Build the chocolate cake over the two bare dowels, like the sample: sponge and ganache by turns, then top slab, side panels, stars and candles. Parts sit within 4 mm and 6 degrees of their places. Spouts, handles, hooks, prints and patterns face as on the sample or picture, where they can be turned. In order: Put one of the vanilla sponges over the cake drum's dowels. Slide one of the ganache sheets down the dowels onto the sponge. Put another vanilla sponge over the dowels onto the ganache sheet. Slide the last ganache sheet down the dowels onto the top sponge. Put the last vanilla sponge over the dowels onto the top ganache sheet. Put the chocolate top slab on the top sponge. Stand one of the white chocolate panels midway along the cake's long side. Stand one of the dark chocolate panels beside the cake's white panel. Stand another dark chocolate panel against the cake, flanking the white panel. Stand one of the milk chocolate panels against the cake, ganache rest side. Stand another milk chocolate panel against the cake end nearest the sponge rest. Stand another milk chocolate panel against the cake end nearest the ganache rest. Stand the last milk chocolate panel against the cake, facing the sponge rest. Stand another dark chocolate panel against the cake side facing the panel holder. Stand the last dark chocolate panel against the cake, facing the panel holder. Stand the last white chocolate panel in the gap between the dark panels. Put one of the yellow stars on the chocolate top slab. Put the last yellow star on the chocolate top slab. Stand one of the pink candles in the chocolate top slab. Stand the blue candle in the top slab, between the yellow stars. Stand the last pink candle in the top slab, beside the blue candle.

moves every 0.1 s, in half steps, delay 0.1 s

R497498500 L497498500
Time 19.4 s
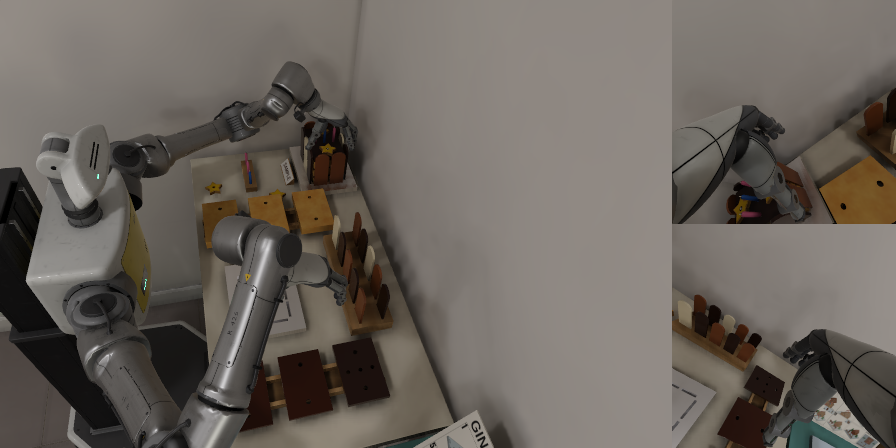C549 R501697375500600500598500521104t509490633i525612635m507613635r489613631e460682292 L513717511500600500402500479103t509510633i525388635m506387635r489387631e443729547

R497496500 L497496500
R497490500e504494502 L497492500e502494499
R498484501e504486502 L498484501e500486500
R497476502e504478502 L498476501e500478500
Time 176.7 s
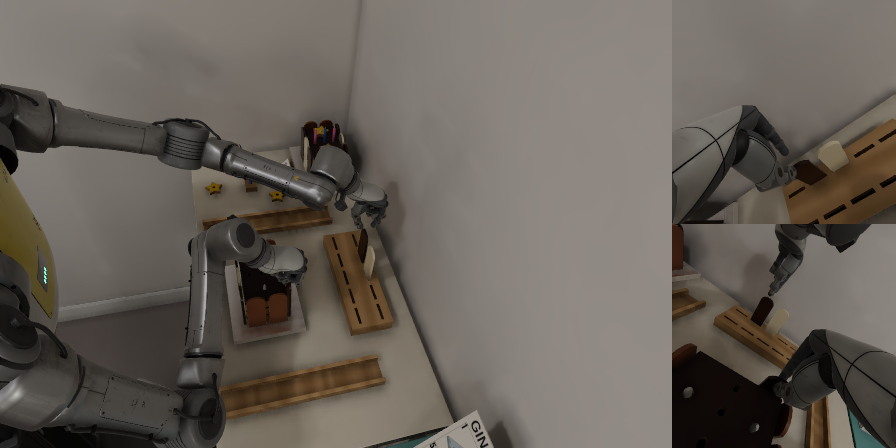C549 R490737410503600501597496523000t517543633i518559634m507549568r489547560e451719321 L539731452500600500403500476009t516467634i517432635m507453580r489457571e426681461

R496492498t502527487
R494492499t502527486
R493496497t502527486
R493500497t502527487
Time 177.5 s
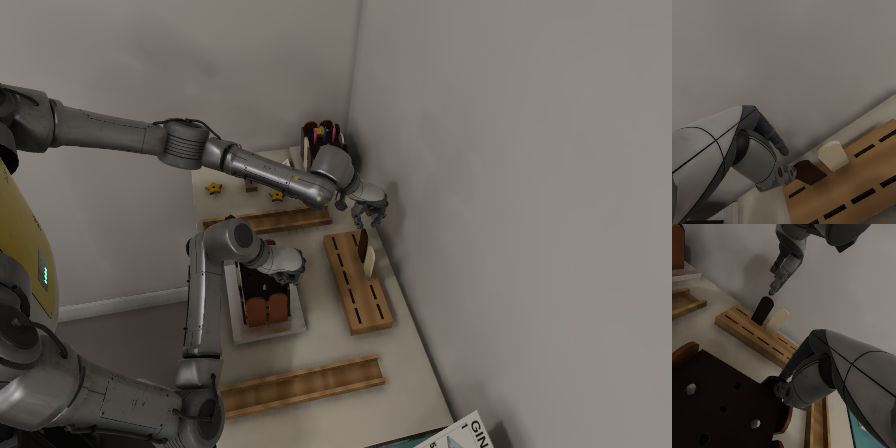C549 R489737409504600501597496523000t517543632i518559634m507549568r489547560e450719321 L538731452500600500403500476009t516467634i517432635m507453580r489457571e426681461

Rt502527487
Rt502527487i506472484
Rt502527487
R497498500t502527487
R497488500t502527487e510494503
R499476498t502527487e515492507
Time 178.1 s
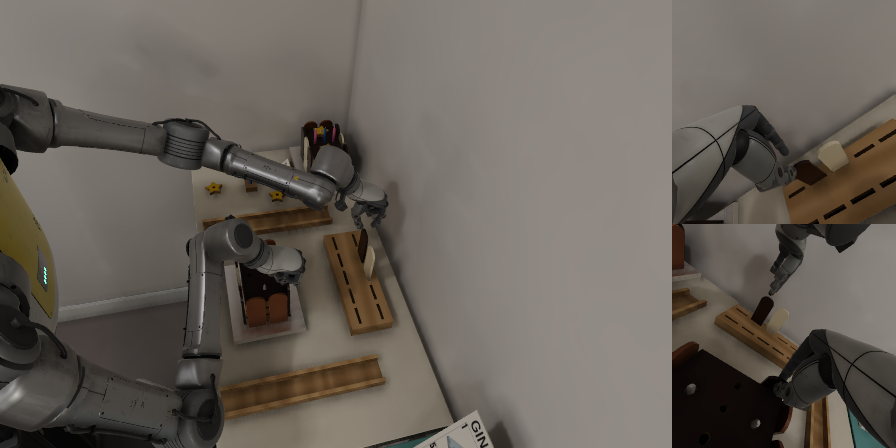C549 R489737409503600501597497523000t517543633i518558634m507549568r489547560e451719321 L539731452500600500403500476009t516467634i517432635m507453580r489457571e426681461

R499466498t502527487e512492511
R499464498t502527487e512492514
R501466502t502527487e513488515
R518472505t502527487e519486513
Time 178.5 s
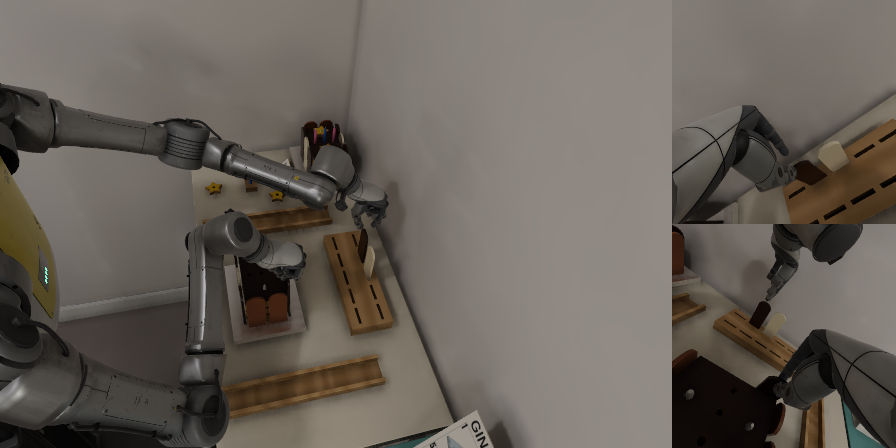C549 R489730409503600501597496523000t517543633i518558634m507549568r489547560e453717323 L539731452500600500403500476009t516467634i517432635m507453580r489457571e426681461

R539480510t502527487e528482515
R547488511t502527487e528482512
R540492508t502527487
R524494503t502527487
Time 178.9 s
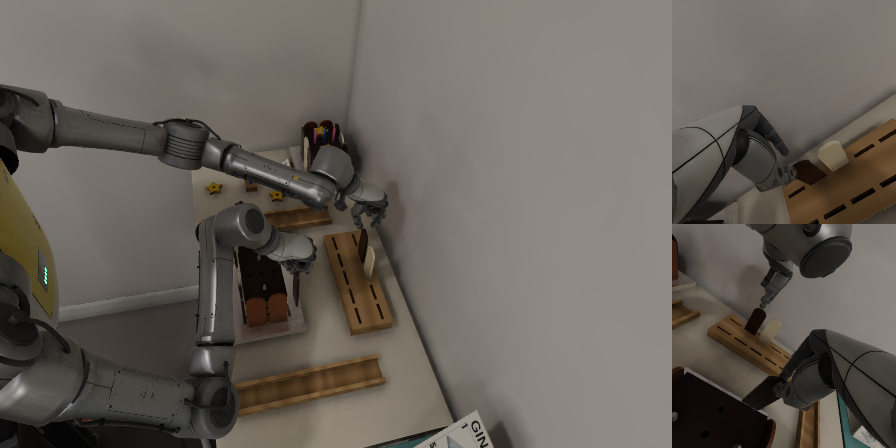C549 R497727412503600501597497523000t517543633i518558634m507549568r489547560e458714326 L539731452500600500403500476009t516467634i517432635m507453580r489457571e426681461

R507496500500502497500t502527487
Rt502527487
R497498500t502527487
Rt502527487
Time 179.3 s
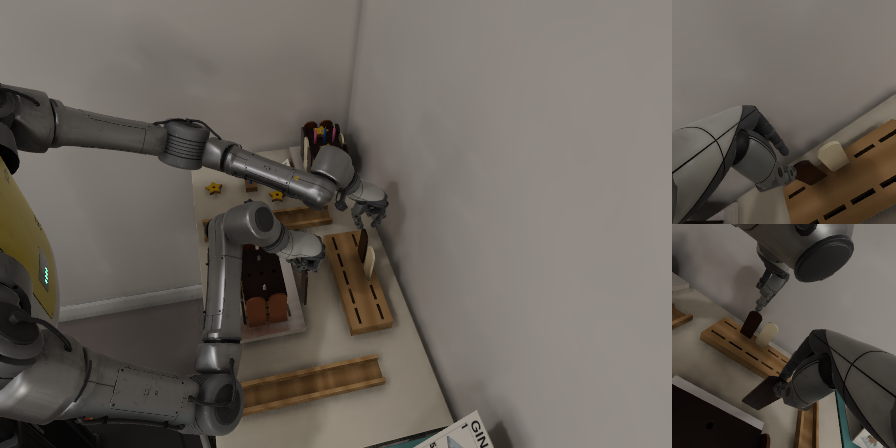C549 R499726412504600501597496522000t517543633i518558634m507549568r489547560e458713326 L538731452500600500403500476009t516467634i517432635m507453580r489457571e426681461

Rt502527487
Rt502527487
R497498500t502527487
Rt502527487
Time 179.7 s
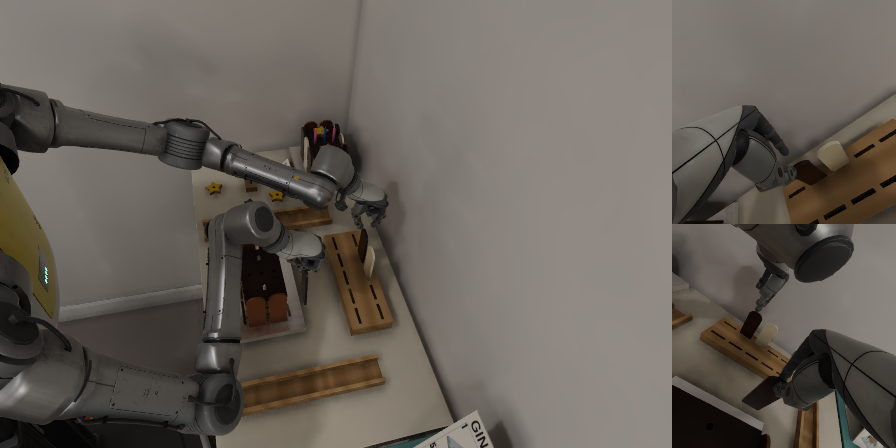C549 R500726412504600501597496522000t517543633i518558634m507549568r489547560e458713326 L539731452500600500403500476009t516467634i517432635m507453580r489457571e426681461

Rt502527487
Rt502527487
Rt502527487
Rt502527487
Rt502527487
Rt502527487
Rt502527487
Rt502527487
Rt502527487
Rt502527487
R497500500t502527487
R489506498t502527487
R477514495502498499500t502527487
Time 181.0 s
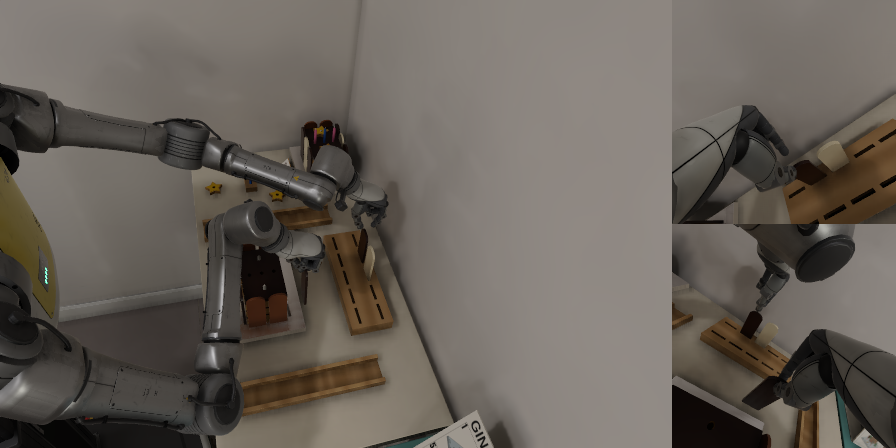C549 R499727412504600501597496522000t517543633i518558634m507549568r489547560e458714326 L539731452500600500403500476009t516467634i517432635m507453580r489457571e426681461

R460524489t502527487
R452534485t502527487
R460532489500498500500t502527487
R477526495t502527487
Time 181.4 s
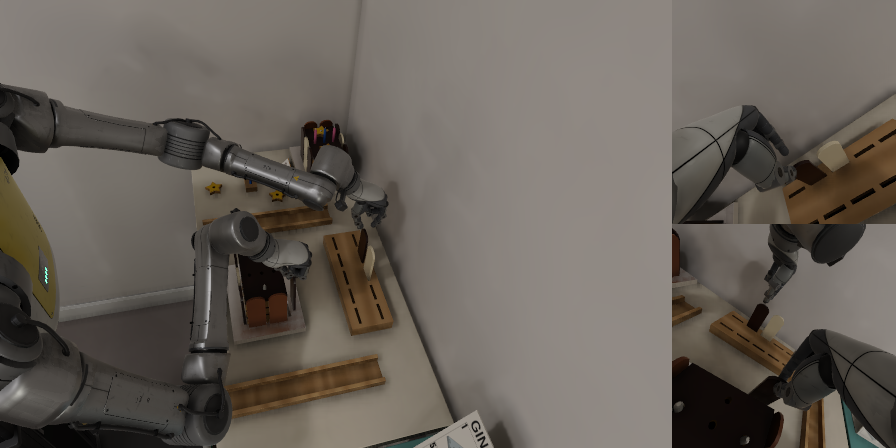C549 R491733410505600502597495523000t517543633i518558634m507549568r489547560e452718322 L538731452500600500403500476009t516467634i517432635m507453580r489457571e426681461

R490518497t502527487
R496512498t502527487
R497508500t502527487e505498497
R497508500t502527487
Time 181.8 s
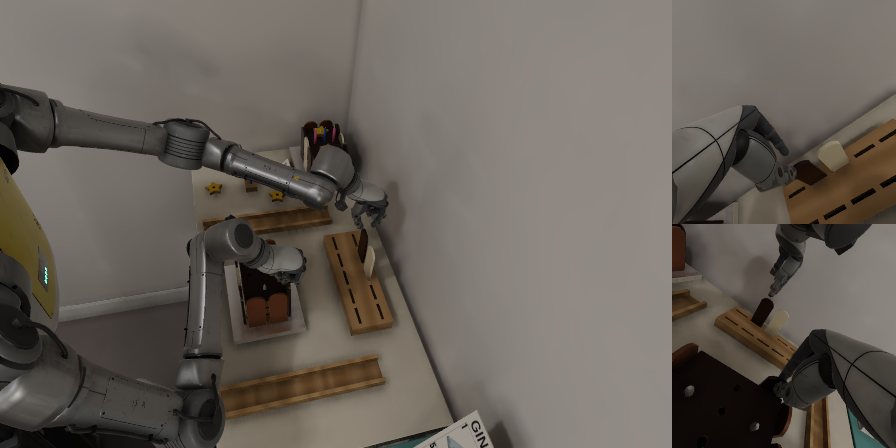C549 R490737410504600502597495524000t517543633i518558634m507549568r489547560e451719321 L539731452500600500403500476009t516467634i517432635m507453580r489457571e426681461

R499504498t502527487
Rt502527487
Rt502527487
Rt502527487
Rt502527487 L497500500
R497502500t502527487 L497506500500498500500
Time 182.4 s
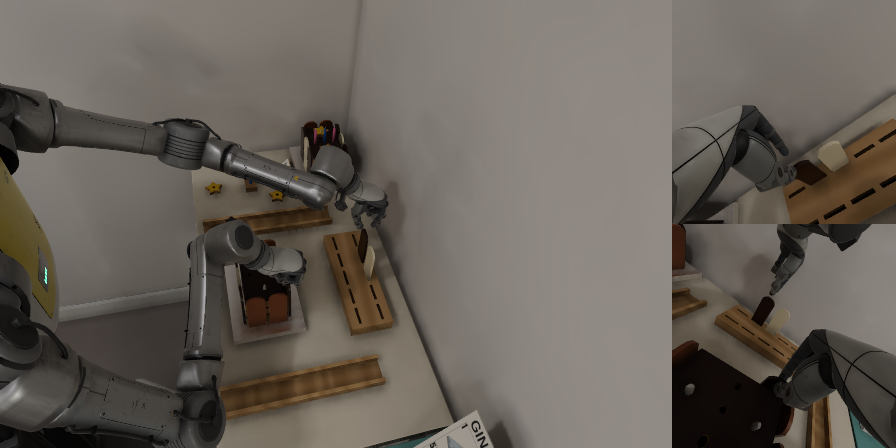C549 R490738410504600502597495524000t517543633i518558634m507549568r489547560e451719320 L539731452500600500403500476009t516467634i517432635m507453580r489457571e426681461

R497508500502500499500t502527487 L497516500
R497510500t502527487 L497528500
R499510498500500497500t501521491i504478489 L496534498t500499500i500501500
Rt500507497i501492497 L498530497i499500500
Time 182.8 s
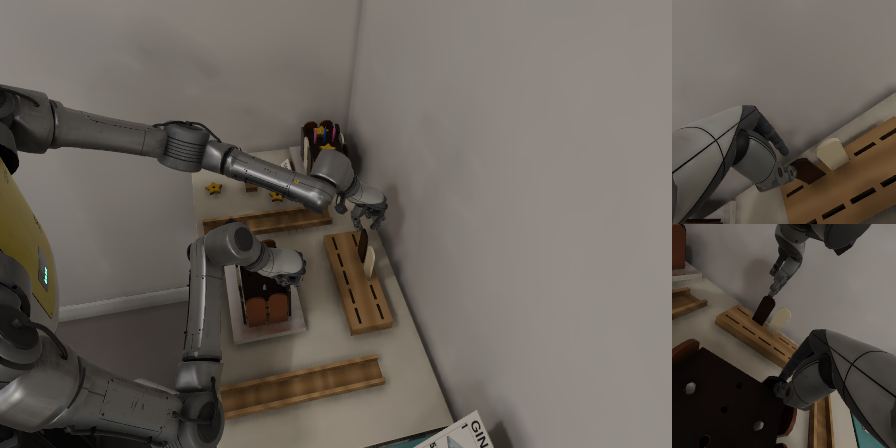C549 R490740410505600502597495524000t517543633i518558634m507549568r489547560e450719320 L538736453500600500403500475009t516467634i517432635m507453580r489457571e426683459

Rt500499500i499500500 L498522497t501491498i501508498m500500499r500500499
Ri499501500 L497512500t500499500i500501500m500500501r500500501
Lt500499500i500501500r500500501
Rt500500499i500501500 Lt501489497i502510497m500500499r500500498
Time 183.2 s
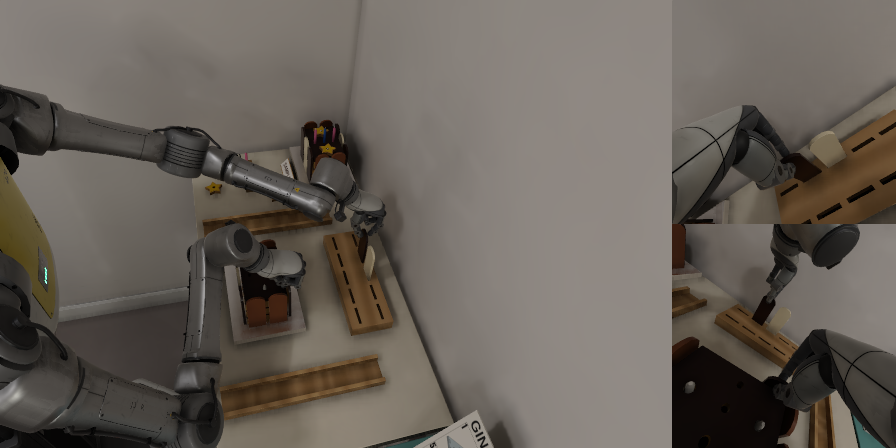C549 R490740410506600502597494524000t517541633i517560634m507549568r489547560e450719319 L539740452500600500403500475002t516463633i517435635m507453580r489457571e426684458

Rt500499500i500501500 Lt500501501i500499501m499500500r500500499
Lt500500501i500501501
Rt500499500i500501499 Lt500499499i500502499
Lt502481493i503519492m500500497r500499498
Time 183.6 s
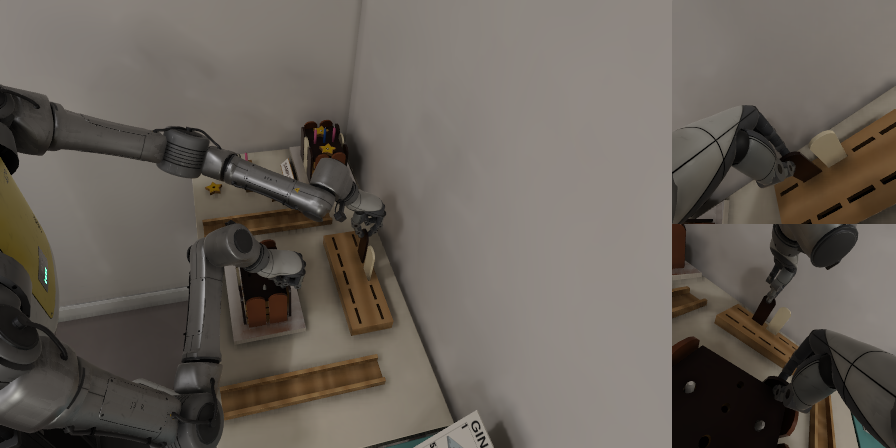C549 R490740410506600502597494524000t517540633i518561634m507549568r489547560e450719319 L539740452500600500403500475001t516462634i517437635m506453580r489457571e426684458

Lt503469486i505529485r500500497
Rt499497501i499502501m500501503r500498504 Lt503470486i505528486m500500496r500500497
Rt499496501i499503501m500500505r500499505 Lt503471486i505527486m500500497r500500497
Ri499503501m500497507r500499506 Lt503472486m500500497r500500497
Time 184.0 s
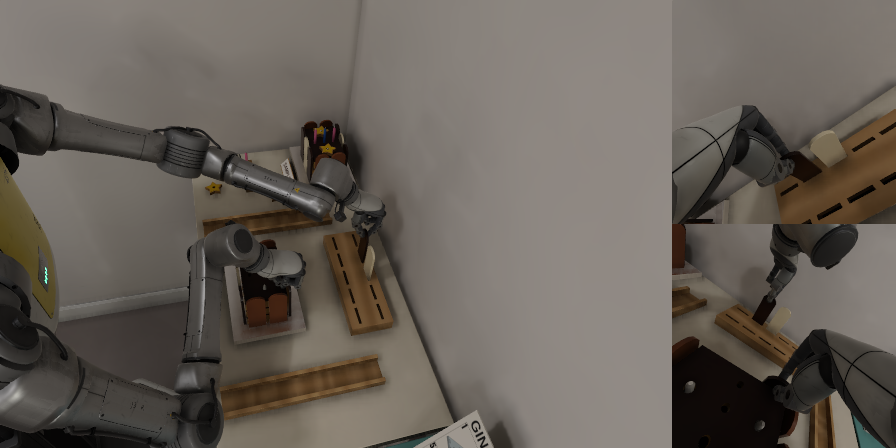C549 R490740410506600502597494524002t517538633i517563634m507549569r489546562e450719319 L539740452500600500403500475000t517457633i519442634m506453576r489456568e426684458

Rt500498501i500502501m500498507r500499506 Lt503472486m500500497r500500497
Rt500499501m499501504r500499505 Lt503472486m500500497r500499497
Rt500499501i500501501m499501504r500498504 Lt503472486m500500497r500499497
Rr500499502 Lt503472486m500500497r500499497
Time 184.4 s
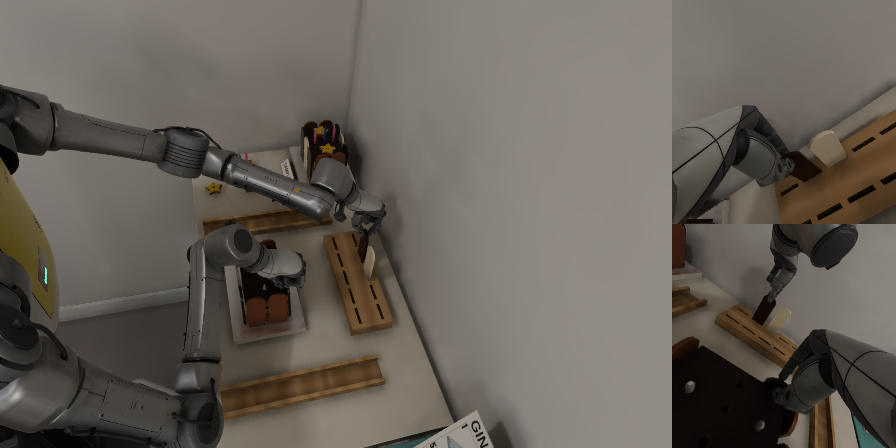C549 R490740410506600502597494524005t516536634i517566635m507548577r489544570e450719319 L539740452500600500403500475000t517457633i518442634m507453573r489456564e426684458

Rm500500502 Lt503472486m500500497
Rt500499500m500500501 Lt503472486m500500497r500499498
L496496498t503472486m500499498
Rt500499500 Lt503472486i505528485m500499498r500498499
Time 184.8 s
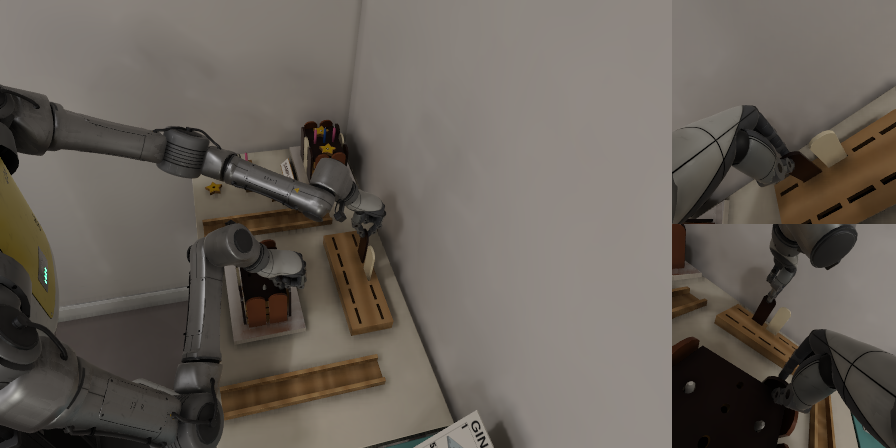C549 R490740410506600502597494524006t516535634i517567636m507547579r489543571e450719319 L539740452500600500403500475000t517457633i518442634m507452569r489455561e425684458

Rt500499500 L496498501t503472486
Lt503472486
Rt500499500 Lt503472486
R496500498 Lt503472486
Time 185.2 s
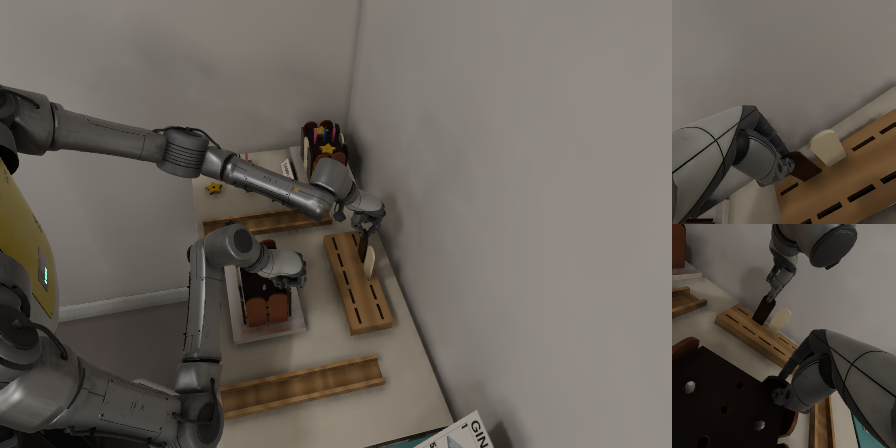C549 R490740410506600502597494524006t516535634i517567636m507547579r489543571e450719319 L538740453500600500403500475000t517457633i518442634m507451568r489453560e425684458

R493498497t500499500 Lt503472486
R490492497 Lt503472486
R493480497 Lt503472486
R500464497m500500501 Lt503472486
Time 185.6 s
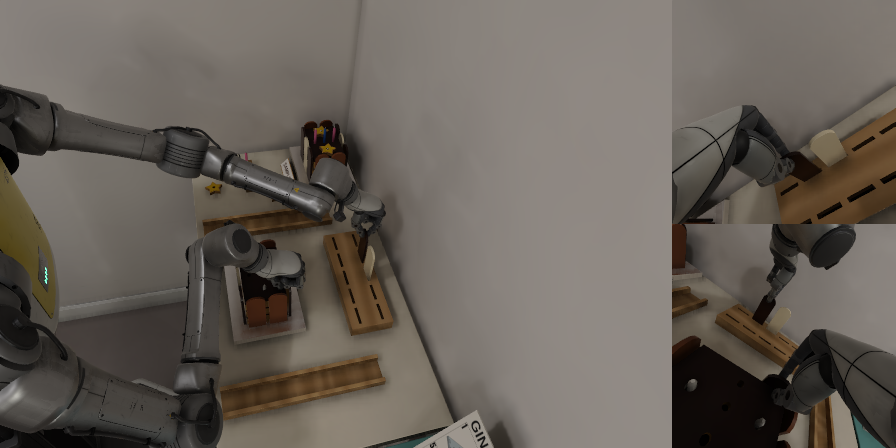C549 R489739409506600502597494524007t516534634i517567636m507547579r489543571e450720320 L538740453500600500403500475000t517457633i518442634m507451568r489453560e425684458

R508448497 Lt503472486
R526444492t500499500i500502499e532480511 L499490498t503472486e508486501
R553450482500500503500e544472501 L499476498t503472486
R578462472t500499500i499502500e548470488 L496458498t503472486
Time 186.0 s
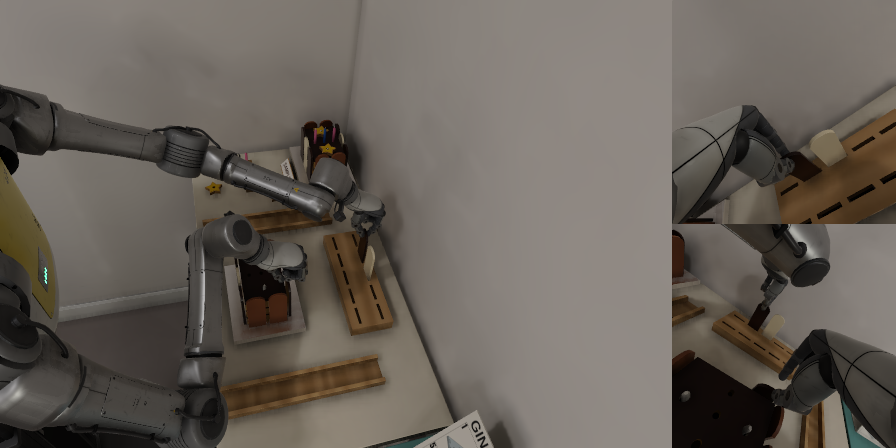C549 R493729408506600502597494524008t516533634i517567635m507547580r489543571e456716321 L538739453500600500403500475000t517457633i518442634m507451568r489453560e426682460

R592474467500500503500e548470481 L492440496t503472486
R597484464498500504500e547470477 L474436491t503472486
R598488462e545468478 L447448484t503472486
R597494464498500501500e542468476 L418466474500500500500t503472486
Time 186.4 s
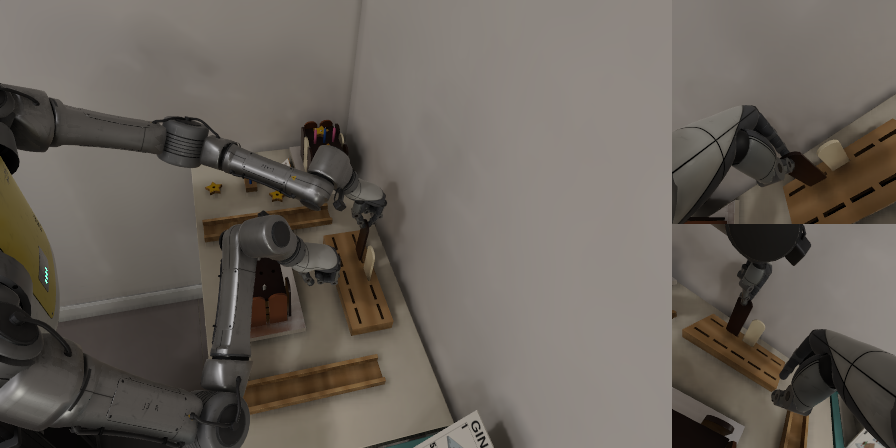C549 R513725401502600501597498524009t516533634i516569636m507547580r489543571e465710316 L535728451501600500403501475000t517457633i518442634m507451568r489453560e421682466

R597500464498498501500 L398482469500500497500t503472487
R593506466 L388494466t503472487
R586508469500500500500 L387500465500502500500t503472486
R569506473 L391504464500502500500t503472486
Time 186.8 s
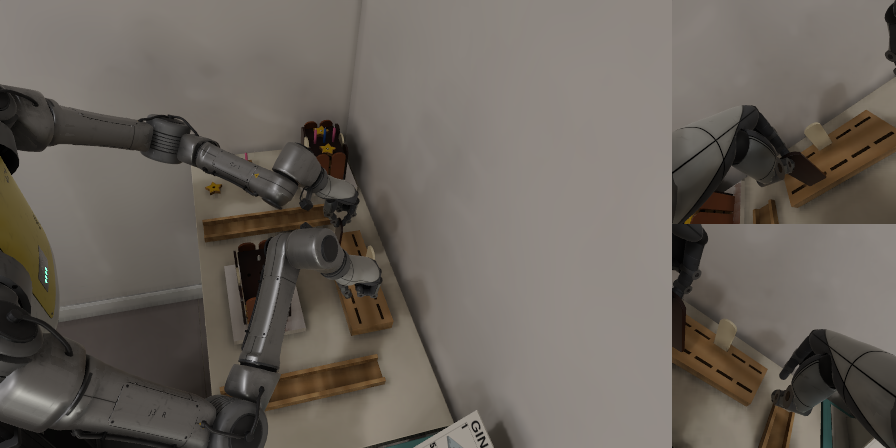C549 R534725394500600500597500525009t516533634i516569636m507547580r489543571e472704312 L514724445503600501403503475000t517457633i518442634m507451568r489453560e406691475

R545504481500500500500 L400508465500500500500t503472486
R522502489 L417510473500500500500t503472486
R507500495 L443508482t503472486e467516509
L466506490t503472486e485506506
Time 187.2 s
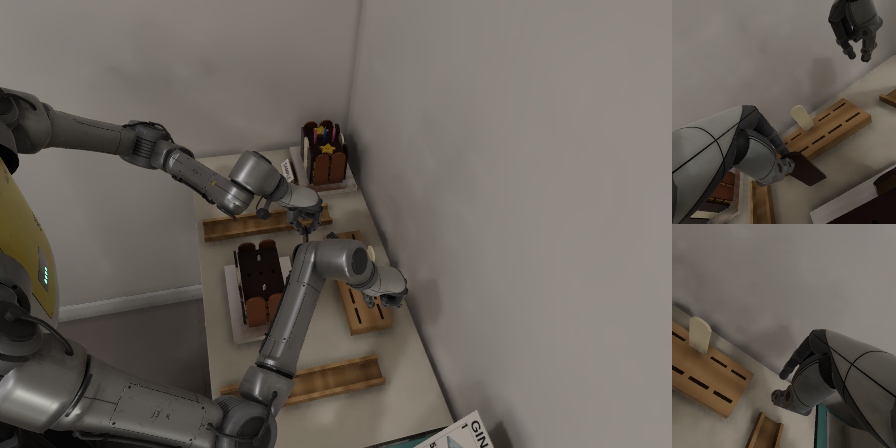C549 R542726391499600500597501525009t516533634i516569636m507547580r489543571e475702311 L496726439505600501403505475000t517457633i518442634m507451568r489453560e394698477

Lt503472486e497500502
Lt503472487
Lt503472487
Lt503472487
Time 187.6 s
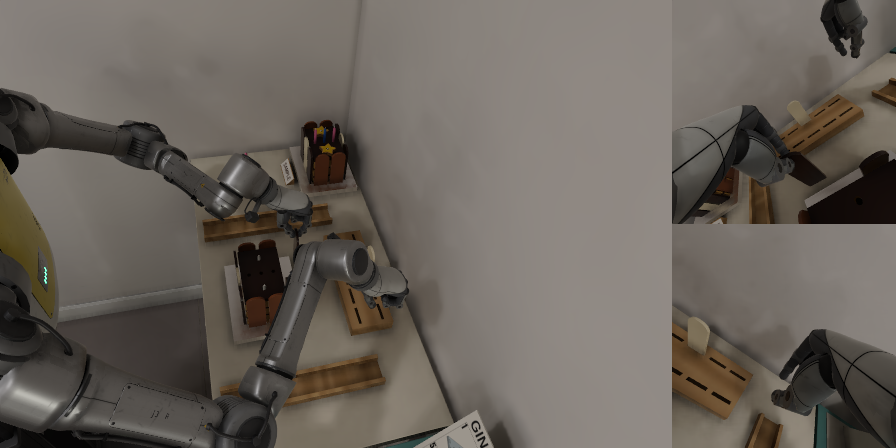C549 R543727391500600500597500525009t516533634i516569636m507547580r489543571e474702311 L493726438504600501403504475000t517457633i518442634m507451568r489453560e393698478

Lt503472486
Lt503472486
R496498501 Lt503472486
Lt503472486
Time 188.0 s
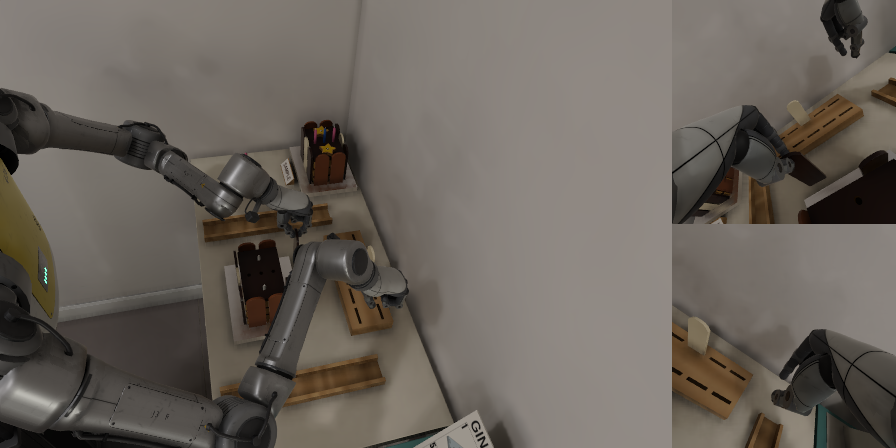C549 R542727391500600500597500525009t516533634i516569636m507547580r489543571e474702311 L493726438504600501403504475000t517457633i518442634m507451568r489453560e393698478

Lt503472486
Lt503472486
Lt503472486
Lt503472486
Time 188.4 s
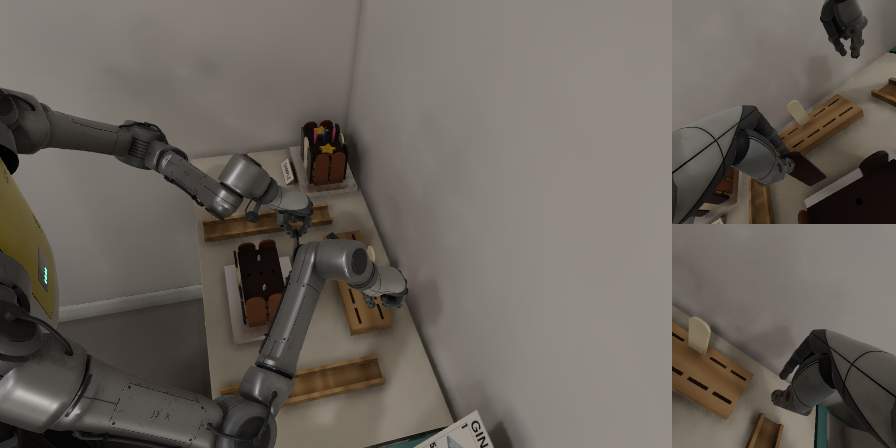C549 R542727391500600500597500525009t516533634i516569636m507547580r489543571e474702311 L493726438504600501403504475000t517457633i518442634m507451568r489453560e393698478

Lt503472486
Lt503472486
Lt503472486
Lt503472486
Lt503472486
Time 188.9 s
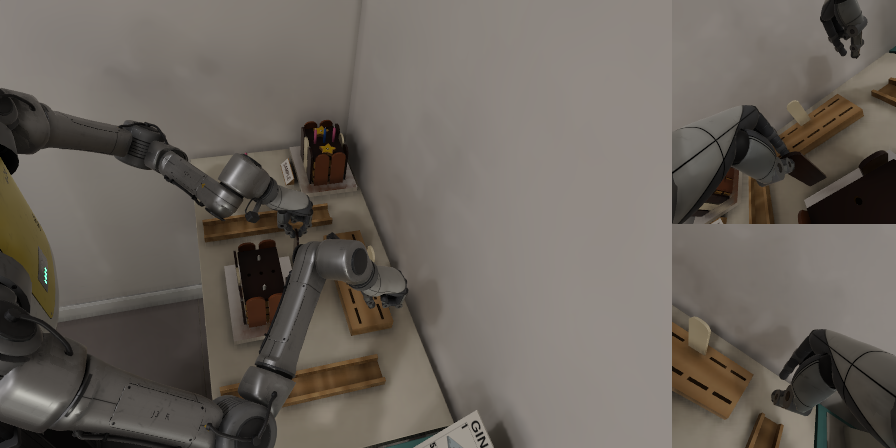C549 R542727391500600500597500525009t516533634i516569636m507547580r489543571e474702311 L493726438504600501403504475000t517457633i518442634m507451568r489453560e393698478

Lt503472486
Lt503472486
Lt503472486
L496498498t503472486
L488506496t503472486
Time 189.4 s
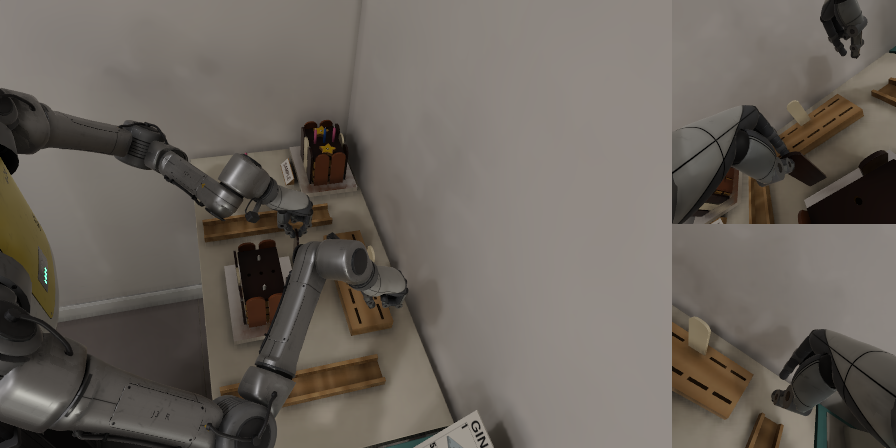C549 R542727391500600500597500525009t516533634i516569636m507547580r489543571e474702311 L493726438504600501403504475000t517457633i518442634m507451568r489453560e393698478

L477514495499498498500t503472486
L460526492499496498500t503472486
L450532489500496497500t503472486
L459532490500496497500t503472486
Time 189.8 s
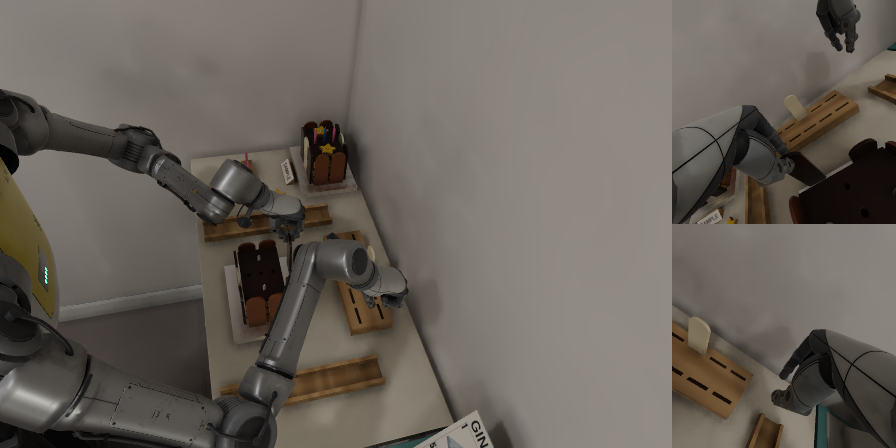C549 R542727391500600500597500525009t516533634i516569636m507547580r489543571e474702311 L486732436505600501404505473000t517457633i518442634m507451568r489453560e386702477

L477526495t503472486
R499498498 L490518497t503472486
L497512500t503472486
L499510498t503472486
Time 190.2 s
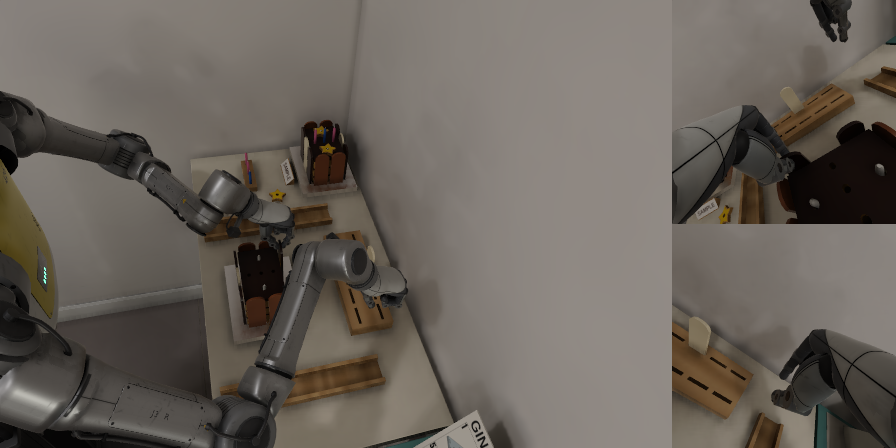C549 R542727391500600500597500525009t516533634i516569636m507547580r489543571e474702311 L483736436506600501404506472000t517457633i518442634m507451568r489453560e383705476

L497508500t503472486
L497504500t503472486
Lt503472486
Lt503472486
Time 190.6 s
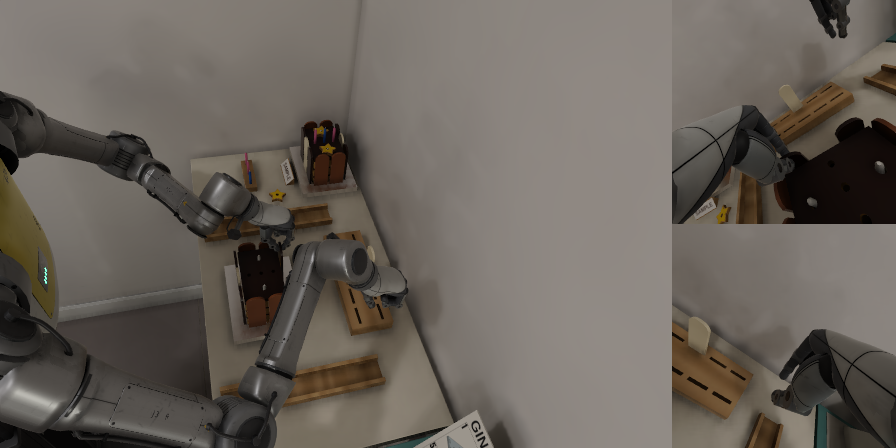C549 R542727391500600500597500525009t516533634i516569636m507547580r489543571e474702311 L483738436506600501404506472000t517457633i518442634m507451568r489453560e382705475

Lt503472486
L499500498t503472486
L497504500t503472486
L496508498t503472486
L496508498500500497500t503472486
L499508498t502479490i504522489
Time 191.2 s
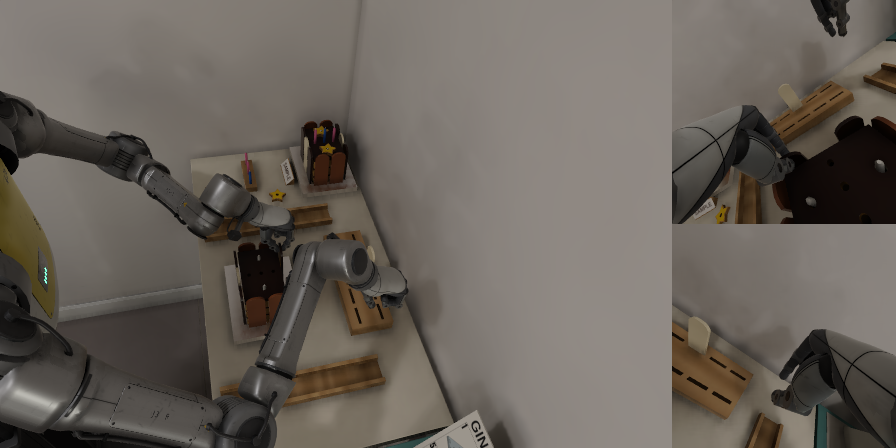C549 R542727391500600500597500525009t516533634i516569636m507547580r489543571e474702311 L483739436506600501404506472000t517457633i518442634m507451568r489453560e381706475

Lt500493497i501508497
Lt500501500i500499500
hold
hold
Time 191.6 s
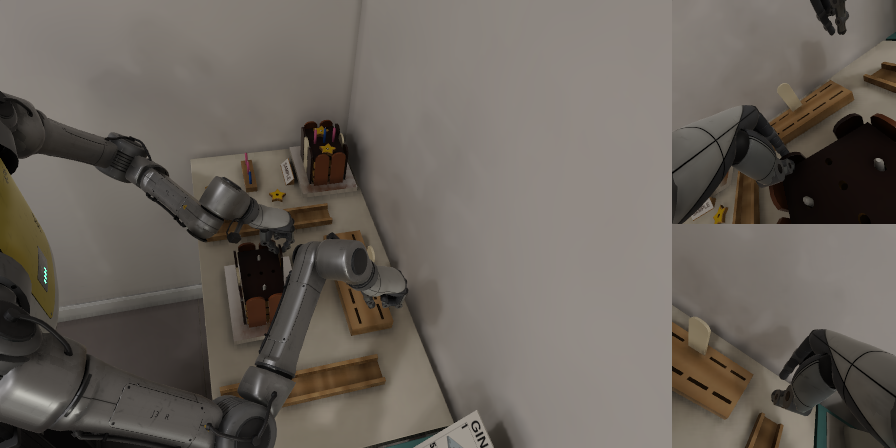C549 R542727391500600500597500525009t516533634i516569636m507547580r489543571e474702311 L483740436507600501404507472000t517459633i518440634m507451568r489453560e381706475

Lt500499500
Lt500501500i500498500
Lt500502500
Lt500502499
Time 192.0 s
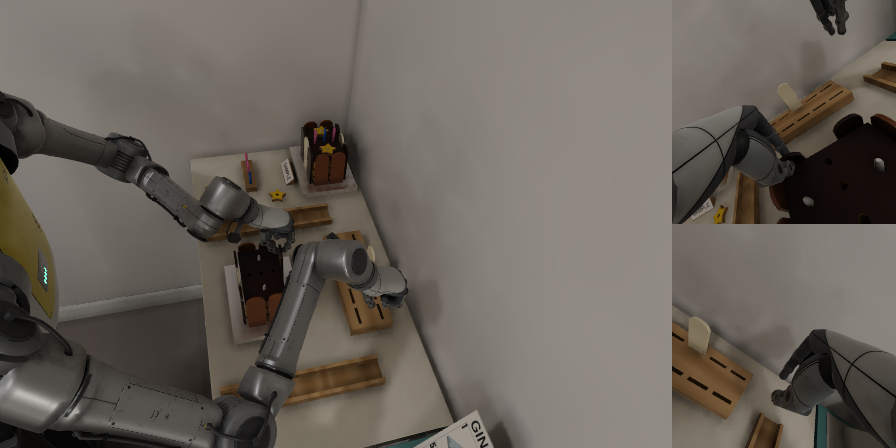C549 R542727391500600500597500525009t516533634i516569636m507547580r489543571e474702311 L483740436507600501404507472000t517460633i518438634m507452568r489453560e381706475

Lt500503500i500498500m500500502r500501502
Lt499503501i499498501m500501505r500503506
Li499497501m500503506r500503507
Lt500502501m500501507r500502507
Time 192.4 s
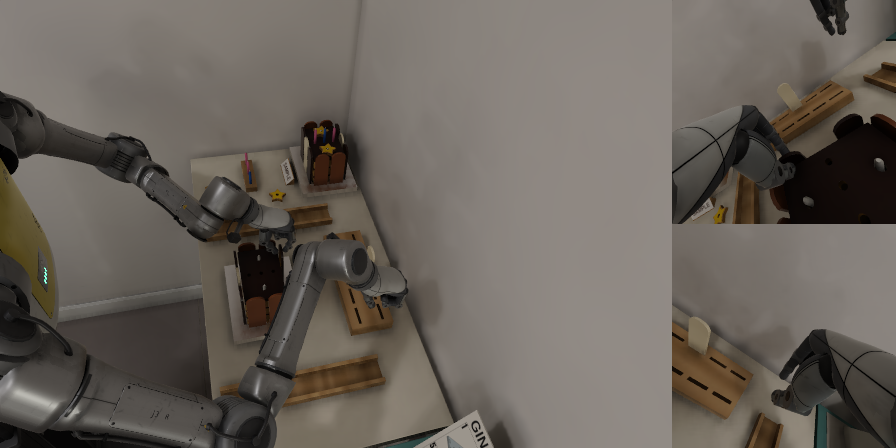C549 R542727391500600500597500525009t516533634i516569636m507547580r489543571e474702311 L483740436507600501404507472003t516464634i517435635m507453572r489456565e381706475

Lr500501505
Lt500501500m500499505
Lm500500502
R498498501 Lm500500502
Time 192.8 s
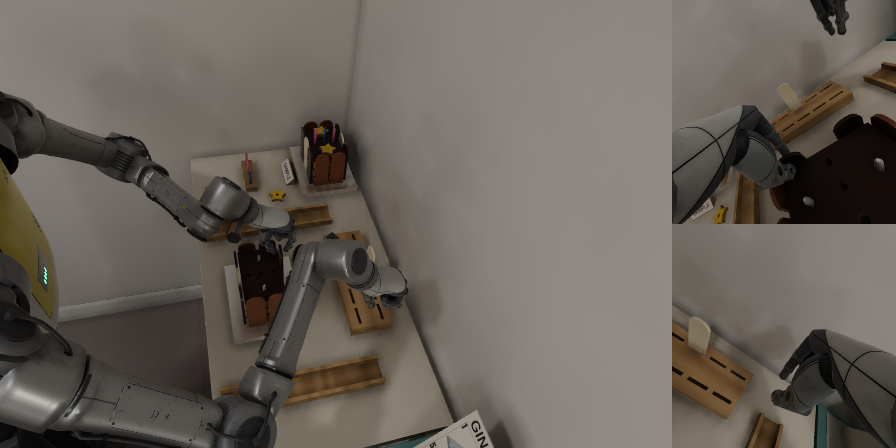C549 R542727391500600500597500525009t516533634i516569636m507547580r489543571e474702311 L483740436507600501404507472005t516465634i517434635m507453578r489457570e381706475

R498498511 L493498497e502494506
R498500526 L490496497m500500501
R497502551 L493484500
R497504573 L497470502i500499500m500500501r500500501
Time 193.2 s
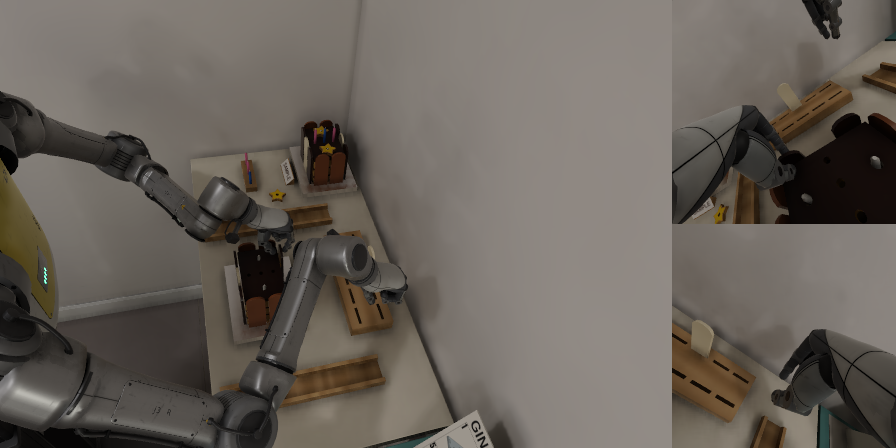C549 R542727397500600500597500525009t516533634i516569636m507547580r489543571e475701317 L482739435507600501404507472005t516465634i517434635m507453579r489457570e381706476

R496506591 L499456508i499499500
R495506601e508472587 L497450517t499503500i499497500
R498506604 L494464543500502500500t499506500i499494500
R498506602 L492486572500506503500t499509500i500491500
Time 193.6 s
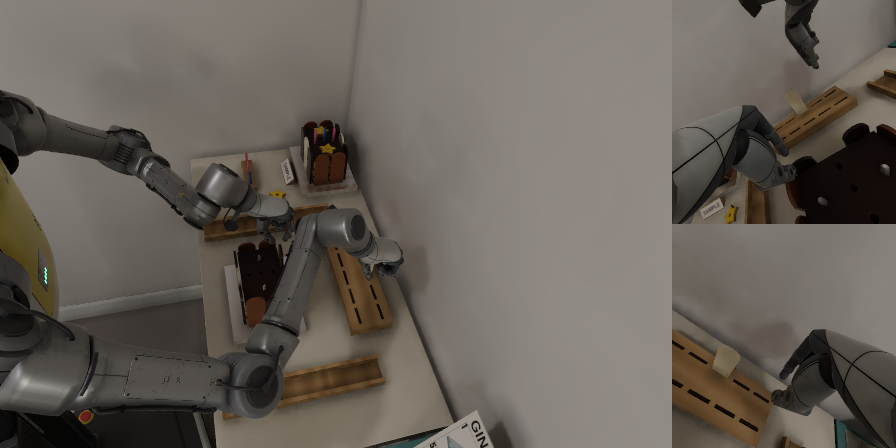C549 R542729418499600499597501525009t516533634i516569636m507547580r489543571e476696335 L482730440507600501404507473009t516468634i516431635m507453580r489457571e381702480

R496506596 L491508595500508503500t499510500i500489500
R496504584 L491524605500508503500t499508500e455462551
R495502559 L491534605500508503500e456462546
R497500534 L491536605501508502500e460466538
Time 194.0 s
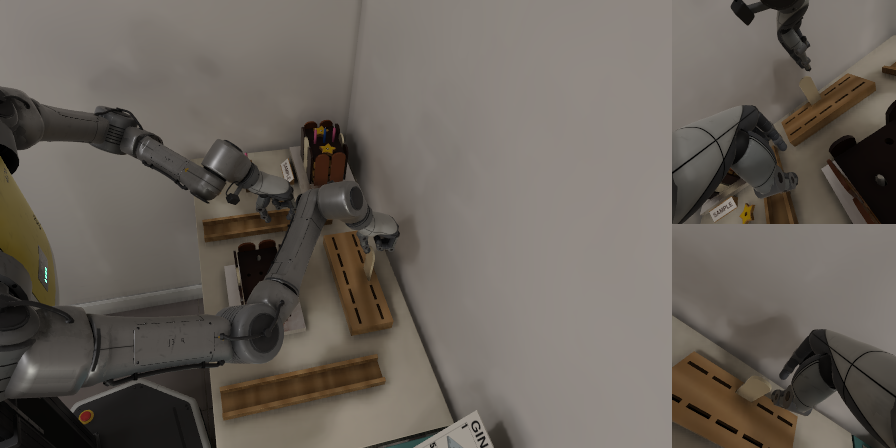C549 R542731436500600499597501525009t516533634i516569636m507547580r489543571e474689351 L480735462504600500402504479024t514478634i517421635m507453580r489457571e372694490

R498498511 L490540600501508502500e465470530
L490544597501508502500e474472526
R499498496 L490548597501508502500
R500498497502500499500 L489552596500508503500
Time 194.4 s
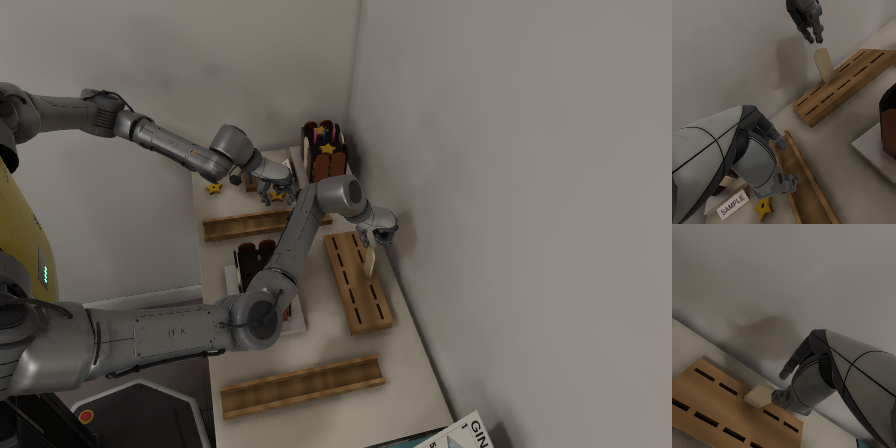C549 R542731437500600500597500525009t516533634i516569636m507547580r489543571e474688353 L478745483502600500401502485025t514478634i517421635m507453580r489457571e365688496

R499498498 L486554595498506501500
L487554592500506500500
L488552587501506502500
L490546576501506502500
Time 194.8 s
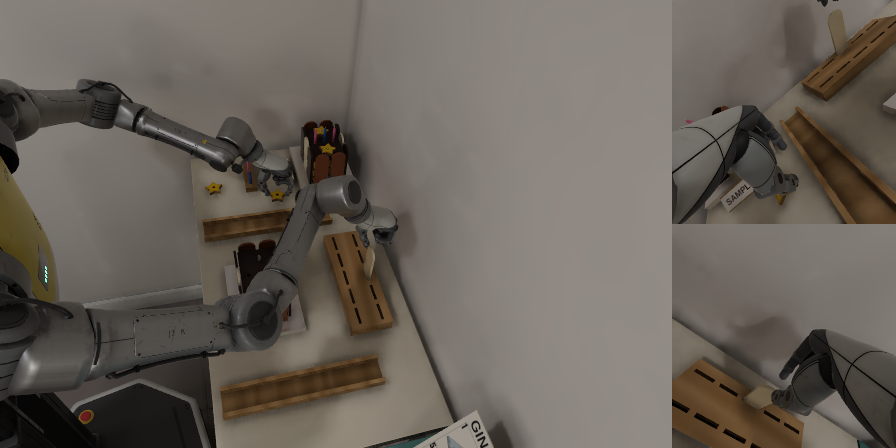C549 R542731438500600500597500525009t516533634i516569636m507547580r489543571e474688353 L476757504501600499401501490025t514478634i517421635m507453580r489457571e365684499

L492534555
L494518533
L494508512
hold
